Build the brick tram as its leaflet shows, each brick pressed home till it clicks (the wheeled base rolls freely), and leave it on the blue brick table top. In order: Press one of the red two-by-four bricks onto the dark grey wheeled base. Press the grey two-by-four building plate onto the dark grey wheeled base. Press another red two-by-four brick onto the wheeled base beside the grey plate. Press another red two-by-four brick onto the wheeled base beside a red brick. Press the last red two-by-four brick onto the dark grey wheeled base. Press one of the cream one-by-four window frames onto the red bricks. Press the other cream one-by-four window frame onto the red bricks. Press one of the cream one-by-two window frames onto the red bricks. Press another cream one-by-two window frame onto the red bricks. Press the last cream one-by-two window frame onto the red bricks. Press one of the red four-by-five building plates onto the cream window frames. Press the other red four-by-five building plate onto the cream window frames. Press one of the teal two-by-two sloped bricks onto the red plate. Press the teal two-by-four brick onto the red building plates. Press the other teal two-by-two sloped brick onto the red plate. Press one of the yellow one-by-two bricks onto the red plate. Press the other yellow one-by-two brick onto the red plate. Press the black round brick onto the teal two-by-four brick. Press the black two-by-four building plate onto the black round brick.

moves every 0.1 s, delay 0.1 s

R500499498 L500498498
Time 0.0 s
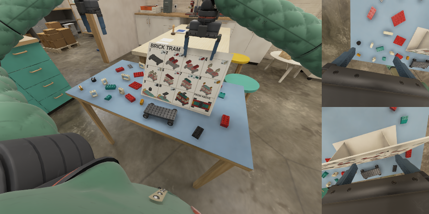C546 R544549379500600500589500455110e640539311 L412536428500600500589500455110e342535338 E527545

R500496498 L501495498
R500490499e496494503 L501489499e503490503
R501482499e496487503 L501482499e503483504
R501475498e496480503 L500474498e503477504
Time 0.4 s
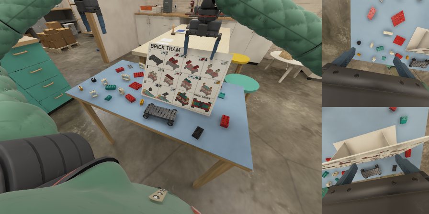C546 R544549379500600500589500455110e640539311 L413534428500600500589500455110e342535338 E527545

R500473498e496479503 L500473498e503476504
R500475498e496480503 L501474498e503476504
R500476499e496480503 L501476499e503476504
R501477499e496481503 L501477499e503477503
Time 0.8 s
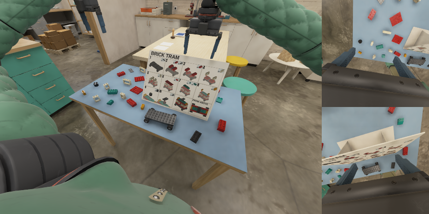C546 R544548379500600500589500455110e640539311 L413534427500600500589500455110e342536339 E527545

R501480498e496484503 L500480498e503480503
R500483498e497487503 L500482498e502483503
R500481498e497485503 L500480498e502481503
R500481499e497483503 L501480498e502479503
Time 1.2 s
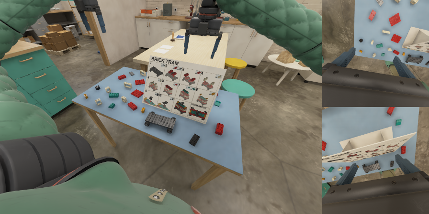C546 R544548378500600500589500455110e640539311 L412534427500600500589500455110e342535338 E527545

R501485498e497486503 L501484498e501481502
hold
hold
hold
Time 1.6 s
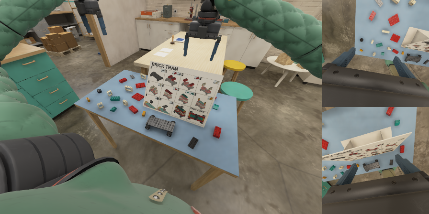C546 R544550378500600500589500455110e641539311 L412536427500600500589500455110e342535338 E527545

hold
hold
B500501500
B498504500
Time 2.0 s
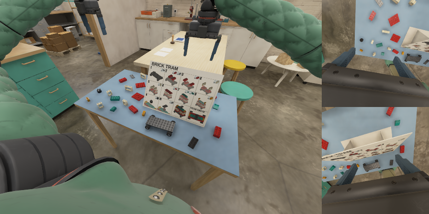C546 R544550378500600500589500455110e641539310 L412536427500600500589500455110e342535338 E527545

B495511500
B492518500
R497498499 B489525499
B487530499
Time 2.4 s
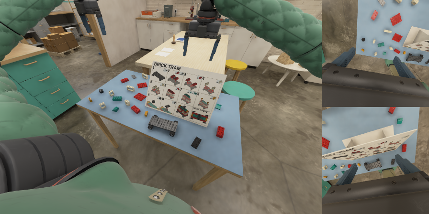C546 R543550378500600500589500455110e640539311 L412536427500600500589500455110e342536338 E527545

B485536500
B482540500
B480545500
B480547500
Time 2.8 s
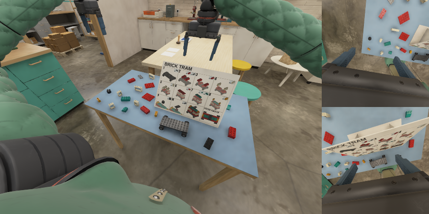C546 R544550378500600500589500455110e642539311 L412536427500600500589500455110e343536337 E527545

B479549500
B479548500
B480547500
B480545500
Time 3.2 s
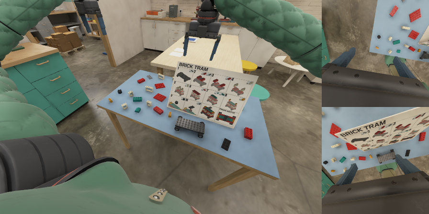C546 R544550378500600500589500455110e644539310 L412536427500600500589500455110e345535338 E527545

B481543499
B483538500
B485534500
B488527500
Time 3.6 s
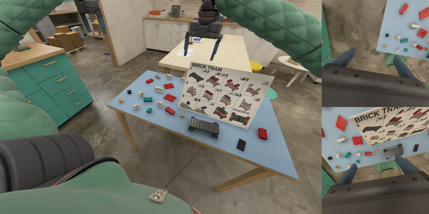C546 R544550378500600500589500455110e643539310 L413536427500600500589500455110e344535338 E527545

B491522500
B494514500
B497507500
hold
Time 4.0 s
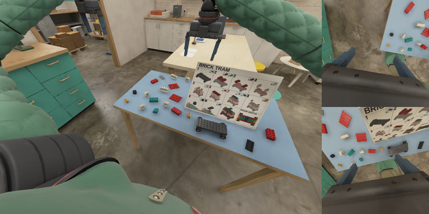C546 R545550378500600500589500455110e642539310 L413536427500600500589500455110e343535338 E527545

hold
hold
hold
hold
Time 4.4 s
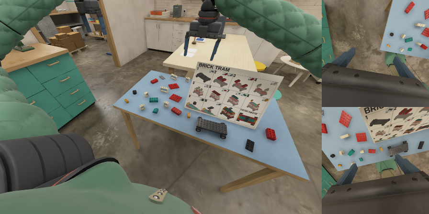C546 R544550378500600500589500455110e640539310 L413536427500600500589500455110e341535338 E527545

hold
hold
L501498498
E488499
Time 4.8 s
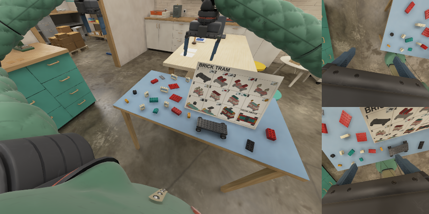C546 R544550378500600500589500455110e641539310 L413536427500600500589500455110e342535338 E527545

E463496
E435493
E421492
E431493
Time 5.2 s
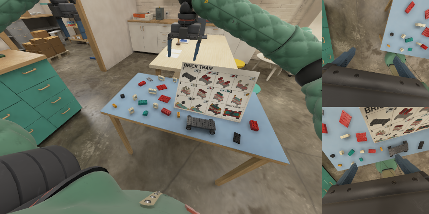C545 R519550383500600500596500470110e626539332 L382536410500600500595500470110e326536310 E517544

hold
hold
hold
hold
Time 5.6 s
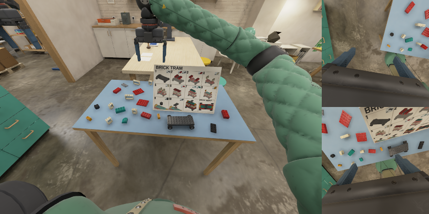C544 R490551384500600500599500489110e604540353 L349537384500600500599500489110e314536275 E506543

hold
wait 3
L503498501
L506498506500502500500
L510499512500504500500
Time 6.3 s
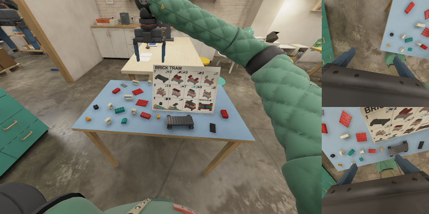C544 R489551383500600500599500490110e603540354 L349537384500600500599500489110e314536275 E506543

L514500517500505499500
L518500522499506499500e510484522
L521501526499507500500e513479526
L525502530500509500500e516478530
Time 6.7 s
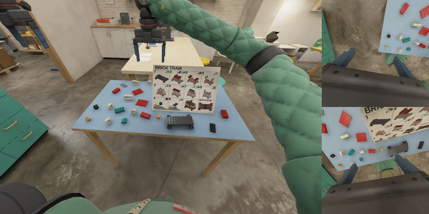C544 R489551383500600500599500490110e603540354 L355538392501600498598499481110e317532281 E506543

L528503533500510499500e518479533
L530504536500510499500e521477535
L532505537500510499500e524477537
L534506537500510500500e527478539
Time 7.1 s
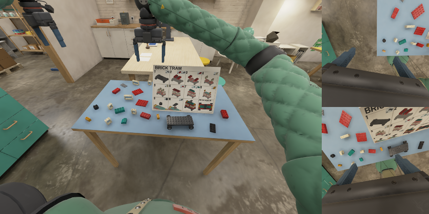C544 R489551383500600500599500490110e603540354 L366540407502600497595497467110e323522292 E506543

L534506537501510500500e529478540
L534507537501510500500e530479538
L534508535501510500500e532481538
L533507532501509500500e532483535
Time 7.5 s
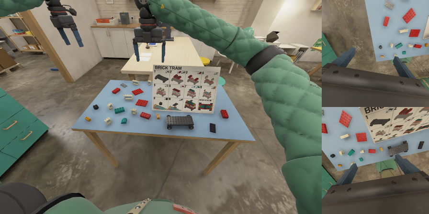C544 R489551383500600500599500490110e603540353 L380544423502600497589497454110e333513306 E506543

L531506529502508500500e531486533
L528506526502507501500e530488531
L524506522502507501500e527491527
L521504519502506500500e525493525
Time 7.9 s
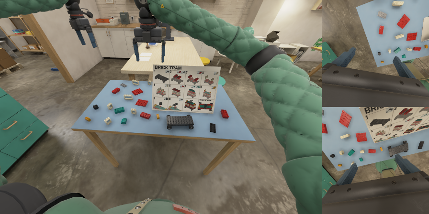C544 R489550383500600500599500490110e603539353 L392547436501600498583498444110e344505317 E506543

L517503515501504500500e523495522
L514502510501503500500e519497518
L509500506501502501500
hold
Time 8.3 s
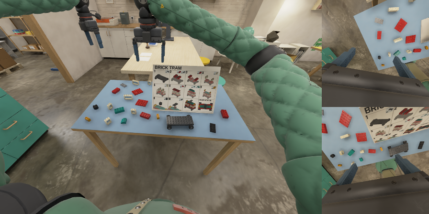C544 R488550383500600500599500490110e602539353 L399549442500600499579499439110e351502323 E506543

hold
L501498498
hold
hold
L502496497
